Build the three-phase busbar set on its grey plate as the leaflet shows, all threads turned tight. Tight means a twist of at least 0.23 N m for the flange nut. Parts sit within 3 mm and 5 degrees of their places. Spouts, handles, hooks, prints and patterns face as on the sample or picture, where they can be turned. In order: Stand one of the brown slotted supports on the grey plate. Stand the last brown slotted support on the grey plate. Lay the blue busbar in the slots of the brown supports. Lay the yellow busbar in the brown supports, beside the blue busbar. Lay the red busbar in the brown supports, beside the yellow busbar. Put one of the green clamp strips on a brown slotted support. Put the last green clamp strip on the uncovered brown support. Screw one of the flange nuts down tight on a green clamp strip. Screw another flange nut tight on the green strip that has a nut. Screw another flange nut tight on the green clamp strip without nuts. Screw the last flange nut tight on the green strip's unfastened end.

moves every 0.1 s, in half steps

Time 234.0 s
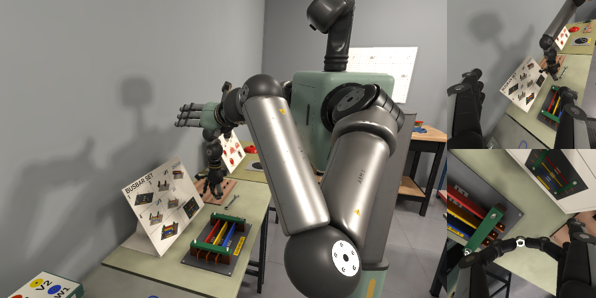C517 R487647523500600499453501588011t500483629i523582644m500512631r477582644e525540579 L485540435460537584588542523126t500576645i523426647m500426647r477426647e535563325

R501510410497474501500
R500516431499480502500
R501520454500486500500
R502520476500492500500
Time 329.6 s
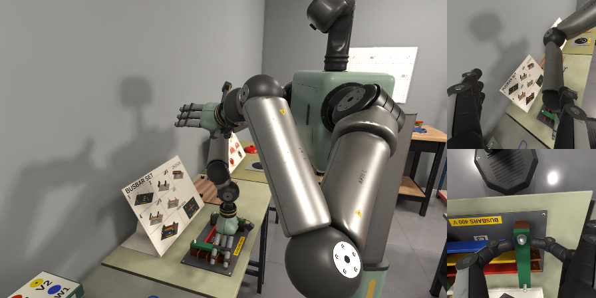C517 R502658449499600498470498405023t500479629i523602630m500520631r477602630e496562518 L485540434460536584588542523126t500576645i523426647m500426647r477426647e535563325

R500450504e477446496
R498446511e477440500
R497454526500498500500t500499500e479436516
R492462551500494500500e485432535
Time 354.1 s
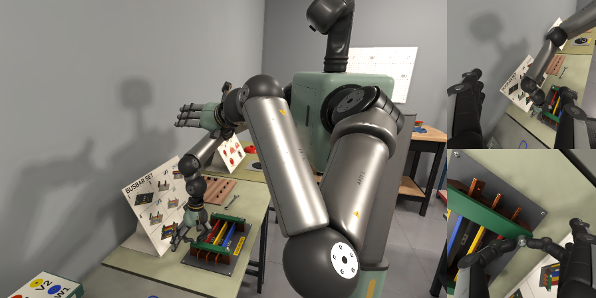C517 R470659460495600498409494458016t500482628i523586641m500516629r477586641e498564527 L485540434460536584588542523126t500576645i523426647m500426647r477426647e534564325

R502498501497398501500i500513491m500506501r500512492
R501498503497398501500i500511492m500502501r500510493e487472499
R499498502498400499500i500508494r500508493
R500498500498398499500i500505496m500499500
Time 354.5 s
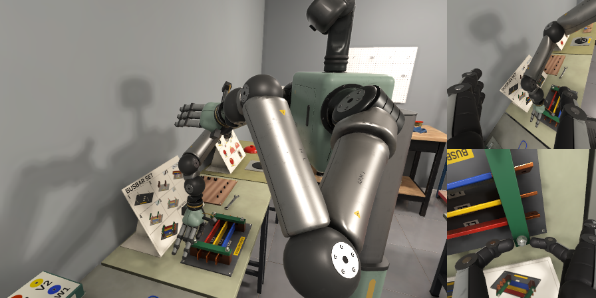C517 R470659460498600494463494407024t500479629i523600631m500521630r477599632e495558527 L485540434460536584588542523126t500576645i523426647m500426647r477426647e535563325

R502498501493400500500m500499500r500504496
R501498503488400500500i500501499r500502498e489472503
R501498503486400496500
R501498503483400493500
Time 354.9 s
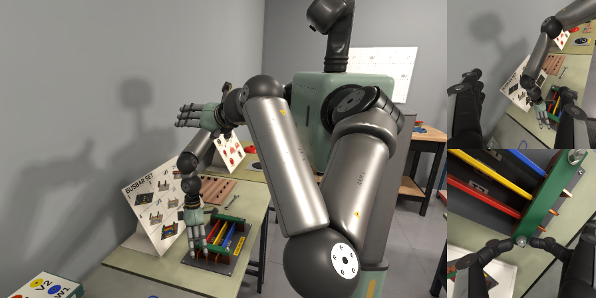C517 R471659459505599489536488408023t500479629i523602630m500520630r477597634e493553527 L485540434460536584588542523126t500576645i523426647m500426647r477426647e534564325

R501498503486400492500i500501499r500505495
R500498500491400495500i500502498
R501498498497398498500e482468434
R501498498499400502500
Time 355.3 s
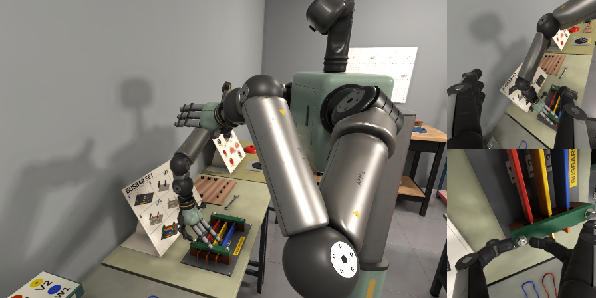C517 R471659460518598492588480458023t500479629i523601631m500520630r477598633e490547518 L485540434460537584588542523126t500576645i523426647m500426647r477426647e534564325

R501496498499398502500
R502496501499400502500t500502500i500502498m500499500
R503498502498400508500t500505500m500495500
R503500502495404513500e497478477
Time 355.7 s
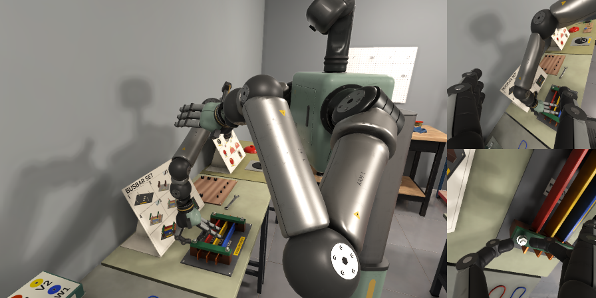C517 R471659459516599505594483530021t500480629i523601631m500519630r477598633e487540506 L485540434460536584588542523126t500576645i523426647m500426647r477426647e534563325

R503498502493426512500t500504500i500502498m500495500
R504498505495454509500t500503500m500495500
R502498504498478503500t500503500m500495500
Rt500503500m500501500
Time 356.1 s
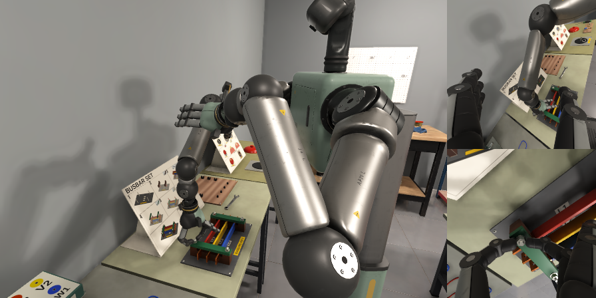C517 R471659460507600506576490565011t500484629i523600632m500513631r477598633e487537506 L485540434460536584588542523126t500576645i523426647m500426647r477426647e534564325

Rt500504500
Rt500501498i500502498m500496498r500504496
R503500502500504500500t500503497i500499501m500490495r500501499
R503500502501516498500t500504496i500495504m500487494r500498502
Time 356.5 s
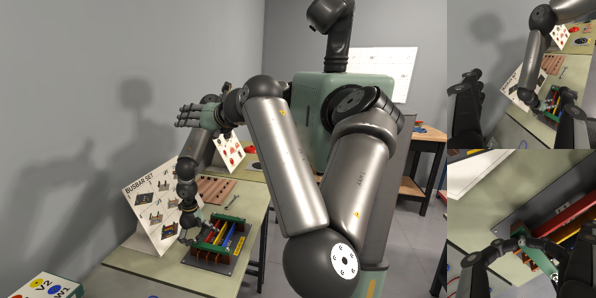C517 R471659460508599507576490564010t500485629i523599632m500513630r477597634e487537506 L485540434460536584588542523126t500576645i523426647m500426647r477426647e534564325

R503500502502532497500t500505496i500493505r500495504
R502500501505560491500t500506496i500493505r500495504
R502500501505586487500i500493505r500495504
R501500503503598490500i500493504r500496503
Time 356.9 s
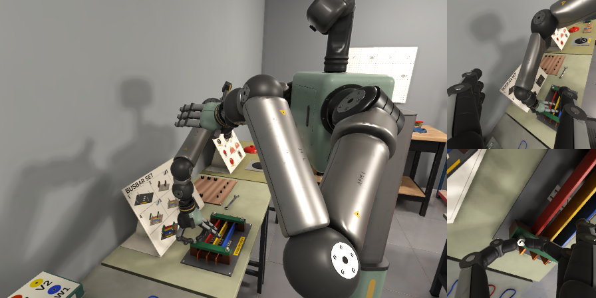C517 R471659460516599504595483526010t500485629i523592638m500512630r477592638e488542508 L485540434460536584588542523126t500576645i523426647m500426647r477426647e534564325

R503502502500600496500i500493504r500497502
R503502502501600498500
R503502502500602500500t500506497i500494503
R503502502502600501500i500494503r500499501
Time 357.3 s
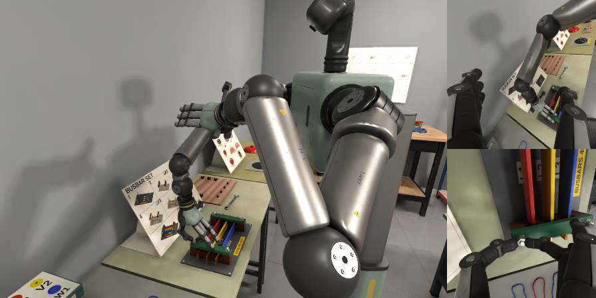C517 R471659459516598491587482455010t500485628i523585642m500513630r477589640e490549520 L485540434460536584588542523126t500576645i523426647m500426647r477426647e534564325

R505502503503600502500e519528550
R505502503509600505500i500495502
R504504500514602508500
R504504500516602505500
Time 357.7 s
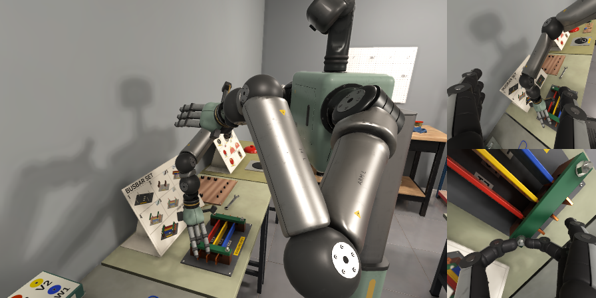C517 R471659459504599488533488406010t500484629i523578645m500512630r477587641e494555528 L485540434460536584588542523126t500576645i523426647m500426647r477426647e535563325

R503502502512602503500e508526491
R503504502509600501500
R505502503504600500500
R504502505502600501500
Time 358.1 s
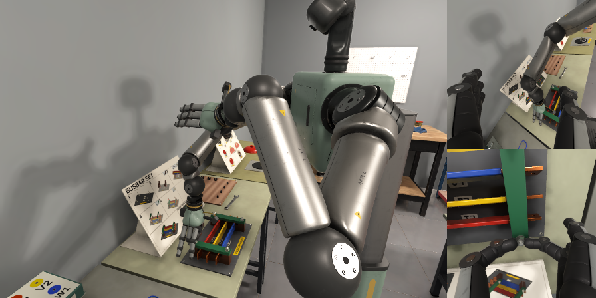C517 R470659459497600494460493409010t500484629i523578645m500512629r477587641e496561528 L485540434460536584588542523126t500576645i523426647m500426647r477426647e535563325

R504502505500600500500e511526497
R507502504500602500500
R507502504501600498500
R507504504501600498500
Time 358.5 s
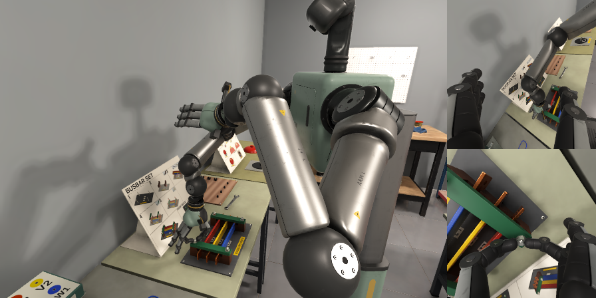C517 R470659459494600497408493461010t500485629i523578645m500512629r477587641e499567527 L485540434460536584588542523126t500576645i523426647m500426647r477426647e534564325

R507504504502596501500t500505497m500492497e509522484
R507502504502574501500t500502499m500497499e505514487
R507502504500544500500t500499500m500500501r500501500e503508490
R507502504500508500500m500501500
